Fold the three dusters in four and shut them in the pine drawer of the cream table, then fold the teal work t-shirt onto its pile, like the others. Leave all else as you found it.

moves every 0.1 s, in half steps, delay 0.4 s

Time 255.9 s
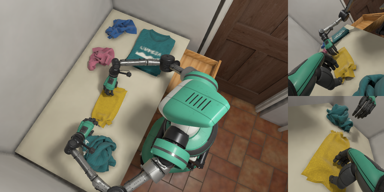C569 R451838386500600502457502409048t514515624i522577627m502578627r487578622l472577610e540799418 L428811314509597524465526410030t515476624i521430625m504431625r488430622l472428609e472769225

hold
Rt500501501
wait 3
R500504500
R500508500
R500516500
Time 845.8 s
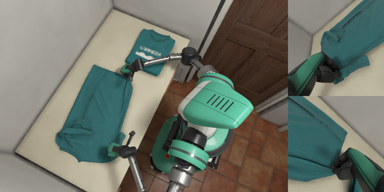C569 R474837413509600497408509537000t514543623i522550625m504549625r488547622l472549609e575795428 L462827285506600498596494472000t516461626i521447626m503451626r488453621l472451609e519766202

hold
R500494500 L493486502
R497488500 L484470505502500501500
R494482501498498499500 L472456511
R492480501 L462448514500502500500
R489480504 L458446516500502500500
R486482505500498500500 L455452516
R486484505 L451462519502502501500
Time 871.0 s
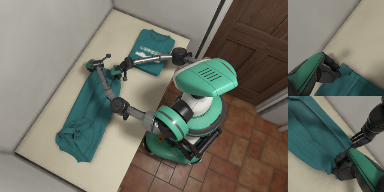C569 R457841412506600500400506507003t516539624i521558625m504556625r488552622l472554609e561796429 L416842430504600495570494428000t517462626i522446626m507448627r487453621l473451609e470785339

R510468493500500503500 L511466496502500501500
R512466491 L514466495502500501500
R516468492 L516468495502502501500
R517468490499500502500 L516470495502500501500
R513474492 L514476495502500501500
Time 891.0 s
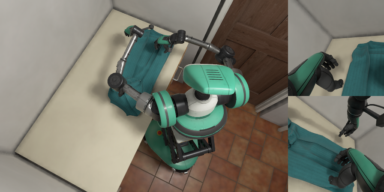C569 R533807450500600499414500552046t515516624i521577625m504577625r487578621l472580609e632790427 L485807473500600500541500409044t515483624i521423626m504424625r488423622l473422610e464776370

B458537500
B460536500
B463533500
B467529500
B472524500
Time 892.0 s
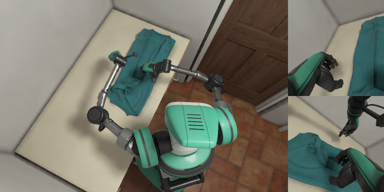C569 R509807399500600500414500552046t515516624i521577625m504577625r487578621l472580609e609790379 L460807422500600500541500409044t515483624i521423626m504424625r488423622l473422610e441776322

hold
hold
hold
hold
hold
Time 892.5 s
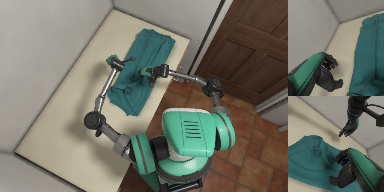C569 R506807393500600500414500552046t515516624i521577625m504577625r487578621l472580609e606790373 L458807417500600500541500409044t515483624i521423626m504424625r488423622l473422610e438776316

hold
R494500485500506500500 L496500489500504500500
R487500468500512500500 L489500474500510500500
R478502449500520500500 L481502458500516500500
R474506438500526500500 L478506449500520500500
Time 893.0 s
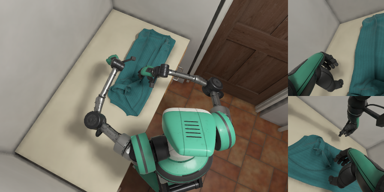C569 R506807393500600500414500552046t515516624i521577625m504577625r487578621l472580609e606790373 L458807417500600500541500409044t515483624i521423626m504424625r488423622l473422610e438776316

R473510435501528498500 L478510449500522500500
R474512438501528498500 L479514452498522499500
R476514442500528500500 L480516453498522499500
R479518444500528500500 L482518457498522499500
R479520447500528500500e456492495 L484520458500522500500
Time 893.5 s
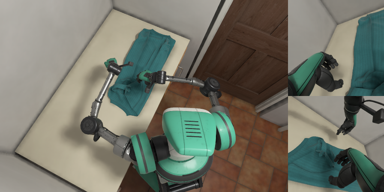C569 R502808384499600500422500563046t515516624i521577625m504577625r487578621l472580609e601791373 L455808410499600500531500405044t515483624i521423626m504424625r488423622l473422610e433776308

R481522451498528499500e457478498 L486520462500522500500
R482524457500528497500e457476498 L486524465498520499500
R484530458498530499500e456478495 L490528467497520498500
R484538461498530499500e458478493 L490536470497520498500
R488546463498530499500e458476493 L492540471498520499500
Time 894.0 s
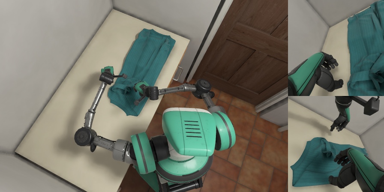C569 R496812369499600500442499581046t515516624i521577625m504577625r487578621l472580609e589792371 L450812398499600500511500401044t515483624i521423626m504424625r488423622l473422610e427777293

R488554466497530498500e459478492 L493548472497518500500
R490558470497530498500e460482487 L494550475497518500500
R492548477498524499500e468496486 L495540484498516499500
R496536485500518500500e480510487 L497530488498510499500
R499520492 L500518493
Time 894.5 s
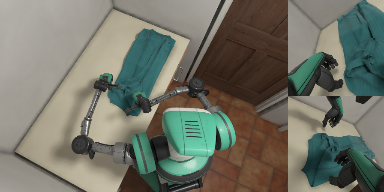C569 R492821358500600499466501594046t515516624i521577625m504577625r487578621l472580609e578786369 L446821389500600499492499400044t515483624i521423626m504424625r488423622l473422610e425777283

L500506497500502500500
hold
L500498500
hold
hold
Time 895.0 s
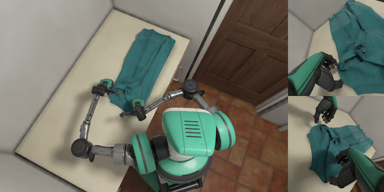C569 R490833353500600498484502599046t515516624i521577625m504577625r487578621l472580609e571785366 L445830385500600497481497402044t515483624i521423626m504424625r488423622l473422610e425778280

R500504500 L504504495500502500500t500497500i500502500r500502500l500502500
R500510500 L507510490500504500500t500490499i500506499m500502500
R502516501 L511518486500508500500t500497500i500502500m500501500
R502520501498502499500 L512524484500510500500t500502500m500502500
R502522501 L510528487500508500500m500501500
R501522498 L506528492500508500500
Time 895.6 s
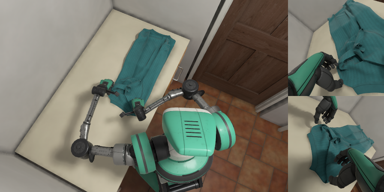C569 R490833353500600498484502599046t515516624i521577625m504577625r487578621l472580609e571786366 L446831384500600498480497402042t515481624i521425626m504424625r488424622l473423610e425778280

R501524498 L504530495
R500524500 L502530497
R500518500 L503526500
R500512500 L501520498
L500510500
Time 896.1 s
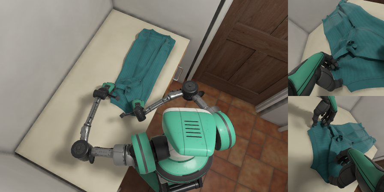C569 R490839353501600497485503599046t515516624i521577625m504577625r487578621l472580609e571788366 L448838381499600498472497404040t515481624i521426626m504426625r488425622l473423610e425779278

hold
hold
hold
R500502500 L500502500
R500504500 L501506498
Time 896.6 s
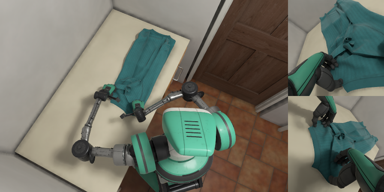C569 R490843353501600497485503599046t515516624i521577625m504577625r487578621l472580609e571790365 L448843381499600498472497404040t515481624i521426626m504426625r488425622l473423610e425781278

R501504498 L501508498m500499501
R501504498 L500508500
L500508500
R500504500 L500508500m500499500
R500506500 L498510499
Li499499500
R500506500m500500501
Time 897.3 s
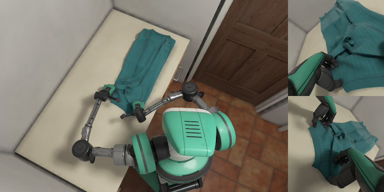C569 R490843353501600497485503599046t515516624i521577625m504577625r487578621l472580609e571790365 L448844381499600498472498404040t515481624i521426625m504426626r488425622l473423610e425781278

hold
Ri500500501 Li500498500m500498500
R500508500 L498510499
R500508500497500500500
hold
R500506500 Li500498501
Lm500498501
hold
Ri500500499
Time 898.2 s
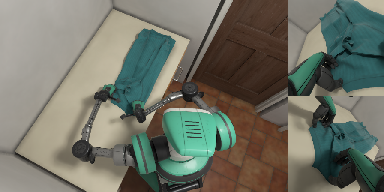C569 R490843353500600498485502599046t515516624i521577626m504577625r487578621l472580609e571790365 L448844381499600499472499404040t515481624i521426625m504426625r488425621l473423610e425781278

Rm499500500
Rt500505500i500494500m500495500r500495500l500496500 Lt500495500i500504500m500504500r500505500l500503500
Ri500496500 Li500505500m500505500
R500508500i500495500m500495500r500495500l500496500 Lm500505500r500505500l500503500
Rt500504500i500495500m500495500r500495500l500496500 Lt500496500i500505500m500505500r500505500l500504500
R501506498m500495500r500495500l500495500 Li500505500m500505500r500505500
Rt500503500i500495500m500495500r500495500l500495500 L498512496t500496500i500505500m500505500r500505500l500504500
Rt500504500i500495500m500495500r500495500l500495500 L497512498494500501500t500496500i500505500m500505500r500505500l500505500
R500508497496498499500i500495500m500495500r500495500l500495500 Lt500496500i500505500m500505500r500505500l500505500
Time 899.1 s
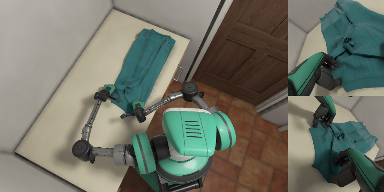C569 R490843353500600498485502599038t515520624i521574625m504573625r487573621l472576609e572791365 L448844381499600499472499404032t515477624i521429625m504430625r488430622l473426610e425781278

Rt500504500i500495500m500495500r500495500l500495500 L498512496t500496500i500505500m500505500r500505500l500506500
Rt500504500i500495500m500495500r500495500l500494500 Lt500496500i500505500m500505500r500505500l500506500
R500506497497500498500t500504500i500495500m500495500r500495500l501494500 Lt500496500i500505500m500505500r500505500l500506500
Rt500504500i500495500m500495500r500495500l501494500 L498510496494500501500t500495500i500505500m500505500r500505500l500506500
R500508500t500504500i500494500m500495500r500495500l500494500 Lt500495500i500505500m500505500r500505500l500506500
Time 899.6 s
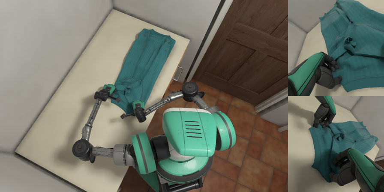C569 R490843353500600498485502599028t515525624i521568625m504567625r487565621l472569609e572791365 L448844382499600498472498404022t515472624i521435625m504436625r488437622l473433610e425781279

R500508500496500499500t500504500i500494500m500495500r500495500l500494500 Lt500494500i500506500m500506500r500505500l500506500
Rt500504500i500494500m500495500r500495500l500494500 L498512496496500502500t500494500i500506500m500506500r500506500l500506499
Rt499504500i500493499m500495500r500495500l500494500 Lt500493499i500506499m500506499r500506500l500506499
R500506497497500498500t499505500i500493499m500495500r500495500l500494500 L497512498t500492499i500507498m500506499
Rt500505500i500493499m500495500r500495500 L497510498i500504499m500505499
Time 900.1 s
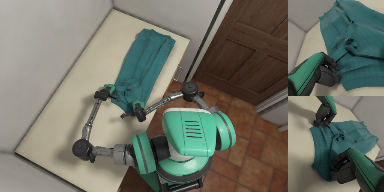C569 R490843353500600496485504599014t515531624i521561626m504560625r487557622l472559609e572791365 L448844381499600497472497404009t515467625i521443626m504444626r488445622l472443610e425781279

R500508497496500499500t500506500i500494500m500494500 L497510498494500501500t501482494i499509497m500503498
Rt500507499i500498499m500494499 Lt503468486i498517493m501507496
Rt500510497i499494498m500497498 Lt505459478i498523489m501510494
Rt502525490i498486494m501493496
Rt504537482i498478491m501489494 Lm502509496
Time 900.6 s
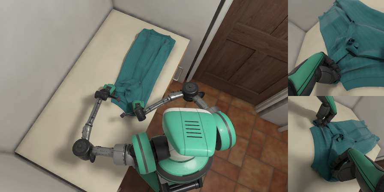C569 R490843353501600495485505599003t515536625i521554626m504553626r487549622l472549610e572791365 L448844381498600496472496404000t515463626i521448626m504451626r488453622l472451609e425781280

Rt505540478i498476489m501488494 Lt507470482
Lt506475485
Rt505541478
R500506500m504488494
Ri497476489
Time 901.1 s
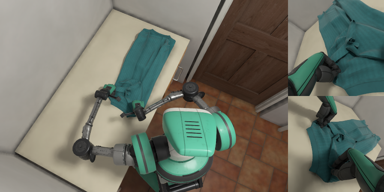C569 R490843353500600494485506599000t515537625i520553626m504551626r487547622l472549610e572791365 L448844381498600494472494404000t512450621i522450625m502452625r488453622l472451609e425782280

Rt505542478
Rt504538480i497479490m503490495r500502500l500502500 L498506499t506481488i498516492m503508495r500498500l500498501
R500502497503500500500t502518492i499497498m502502499r500508501l498510501 L497502498501500498500t504500498i500498500m501496499r498488501l498490502
R498498496507500500500t500491499i499516501m502519501r498525501l498523501 L496496495504500498500t502527504i501480501m500479501r499476501l498479502
R498492493513498500500t499477500i499524500m501523501r499525500l501528499e491502496 L496486495508500499500t502535505i500474501m500475501r500476500l500477500
R499488494513498500500t499473500i500523499m502519499r501517499e492506494 L498482496508500499500t502534507i500474502m500477502r502483499l502480498
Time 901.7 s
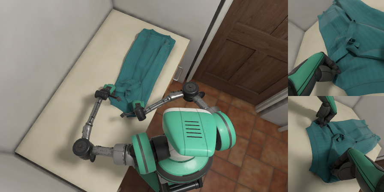C569 R490844353500600493485507599000t515536625i521551626m501550625r487547622l472549610e572791365 L448845381498600494472494404000t513445620i521452625m502452625r488453622l472451609e425782280

R499490494512500501500t500485500i500518498m501514499r502510499l501510499e493510492 L500484497507500498500t501525503i499483500m502481500r501489499
R500492497t500496500i500506499m501507500l500503500e496508492 L501488498504500498500m501493500r500495499
Rt500501500i500501500m500503500e498506496 Lt500505500m500498500r500498500
Ri500498500l501500500
Rm500499500 Lm500501500
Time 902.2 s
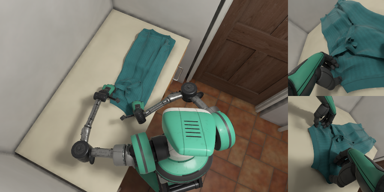C569 R490842352500600502484498599044t515516625i521576626m504574625r487574622l472579609e571792364 L448842380499600499472499404035t515477624i522426626m503427625r488425622l472423610e425780277

Ri500499500
hold
hold
R500500500
hold
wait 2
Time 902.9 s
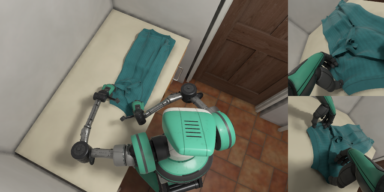C569 R490841352500600504485496599048t515515624i521579625m504578625r488578622l473581609e570793364 L448841380500600500472500404046t515484624i521422625m504422625r488422622l472420609e425779276

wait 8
R500502500502500501500 L501502498501500498500
R500504500 L501506496503500500500
R502506501 L502508494503500500500
R502508501503500500500 L503510492504500498500
R502506501 L503508492
R500504500e504512495 L502508494
Re505514496
hold
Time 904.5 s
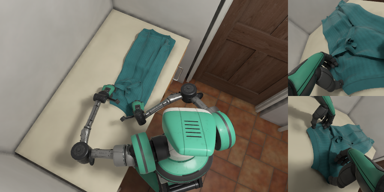C569 R490842352499600504485496599048t515515624i521578625m504578625r488578622l473581609e571793364 L448842380500600502472502404046t515484624i521422625m504422625r488422622l472420609e425779275

Li500501500
hold
R500500500
hold
R500502500 L500504500
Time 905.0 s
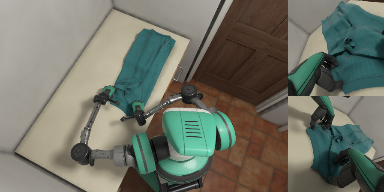C569 R490843353500600505485495599048t515515624i521578625m504578625r488578622l473581609e571795363 L448844379501600503472503404046t515484624i521422625m504422625r488422622l472420609e425779274

R500504500 L500506500
R500506500 L500508500
L500510500
R500504500 L501510498
L500510500500500500500i500499501
R500506500 L500510500
hold
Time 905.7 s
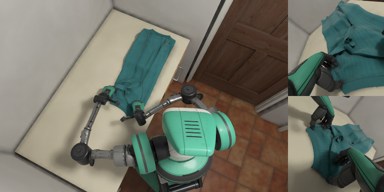C569 R490844353500600506485494599048t515515624i521578625m504578625r488578622l473581609e571795363 L448844379501600503473504404046t515484624i521423625m504422625r488422622l472420609e425779274

Rm499501500
R500508503
hold
R500506503
L500508500m499501500
Rm500500501 Lt501499501
Ri501499501
Rt500499501
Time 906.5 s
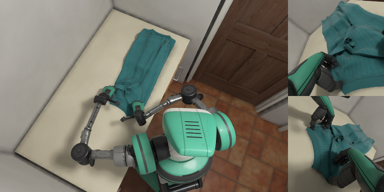C569 R490844353499600505484495599048t515516624i521579625m503579625r488578622l473581609e571796363 L448844379501600504473504404046t515484624i521423626m504423625r488422622l472420609e425780274

Rm501500500 L500510500i500498499
Lm501500500
Rt500503500i500495500m500497500r500497500l500498500 Lt501496500i500503500m501503500r500503500l501504500
Rt500505499i499493499m500495500r500495500l500496500 Lt500494499m500505500r500505500l501506500
Ri499492499m500495500l500496500 Li500504500m500505500r500505500l500506500
Rt500505500i500493500m500495500r500495500l500496500 Lt500494500i500505500m500505500r500505500l500505500
R500506500t500504500i500495500m500495500r500495500l500496500 Li500505500m500505500r500505500l500505500
Rt500504500i500494500m500495500r500495500l500496500 Lt501496500i500505500m500505500r500505500l500505500
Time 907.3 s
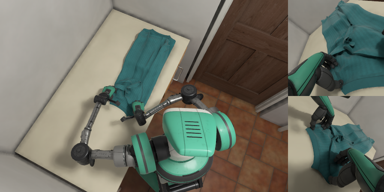C569 R490844353499600505485495599047t515515625i522577626m504577625r488578622l473580609e571795363 L448844379501600503473504404045t515483625i521423625m504424625r488423622l472421609e425780274

Rt500505500i500493500m500495500r500495500l500496500 Lt501494500i500505500m500505500r500505500l500505500
R500508500497498500500i500493500m500495500r499495500l500496500 L500510500497500500500t501494500i500505500m500505500r500505500l500505500
Rt500505500i500492499m500495500r499495500l500495500 Lt501494500i500505500m500505500r500505500l500505500
R500508500t500505500i500491499m500495500r500495500l500495500 Lt500493500i500506500m500505500r500505500l500505500
R498506499497500498500t500505500i500497499m500495500r500495500l500495500 Lt500493500i500506500m500505500r500505500l500505500
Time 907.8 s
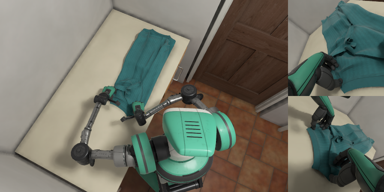C569 R490844353499600506485494599034t515521624i521569626m504570625r488569622l473573609e571795363 L449844379501600504473504404034t514479625i521429625m504432625r488431622l472431609e425780274

Rt500505500m500495500r500495500l500495500 L498510499497500500500t500493500i500506500m500505500r500505500l500505500
R500508497496500499500t500505500m500495500r500495500l500494500 Lt500492500i500507500m500505500r500505500l500505500
Rt500506500m500494500r500494500l500494500 Lt500492499i500507499m500506500r500505500l500505500
R501506498496500499500t500506500m500499500r500494500l500494500 L498510496494500501500t500492499i500503499m500506500r500506500l500505500
Rt500506500r500494500l500494500 L498510496t500493499m500506499r500506500l501505500
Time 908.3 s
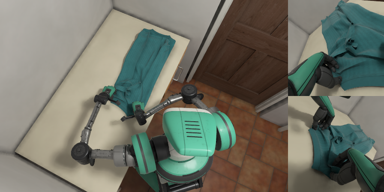C569 R490844353499600505484495599020t515527625i521562626m504564625r487561622l472566609e571795363 L449844379501600503473503404020t515472625i521435626m504440625r488439622l472439609e425780274

R500508497496500499500t500506500r500494500l500494500 Lt500494500m500506500r500506500l501505500
Rt500507499r500494499l500494500 L498510499496500502500t500494500m500506500r500505499l500504500
R500506500496500499500t500507499l501494500 L498510499494500501500t500492499l500503500
Rt500507499 L498512499494500501500t500494499m500503499r500500499l500499500
R500508500496500499500t499507500 Lt502481493i500508498m501507497r500500501l500499500
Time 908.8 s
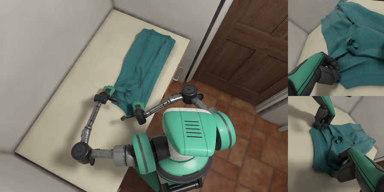C569 R490844353500600503484497599012t515534625i521562625m504561625r487553622l472556610e572796363 L449844379500600501473501404004t515462625i521440625m504448626r488448622l472447609e425780275

Rt499507499 L498512496t504467484i499515494m501510494
Rt500507499 L498512496497500500500t505459477i499519492m502513492r500501500l500501500
Rt501516494i500492498m500496499r501507500l500509500
Rt503529486i499485495m500492497 Lt504464479i499517493m503511494
Rt505540478i499478491m500487495r501503500l500505500
